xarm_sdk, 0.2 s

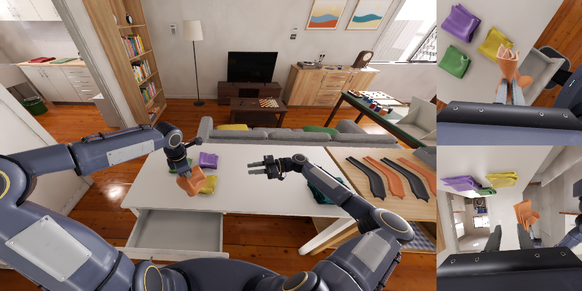R 523 -128 1038, 0 97 -24, -100 0 0, 31. L 427 152 1108, 12 -11 -99, -88 -47 -6, 8. Base. Camera 57 4 1597, 75 4 -66, 5 -100 0
right.set_servo_cartesian([523.1, -128.2, 1037.5, 179.9, 76.0, -90.0])
right.set_gripper_position(240)
left.set_servo_cartesian([426.7, 151.7, 1108.0, -176.6, -8.7, -62.6])
left.set_gripper_position(62)
base.move(0.0, 0.0, 0.0)

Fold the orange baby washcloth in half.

right.set_servo_cartesian([523.2, -128.0, 1037.6, 179.9, 76.0, -90.0])
left.set_servo_cartesian([412.0, 172.3, 1091.4, -178.0, -8.0, -55.9])
left.set_gripper_position(46)
base.move(-0.1, -0.1, 0.0)
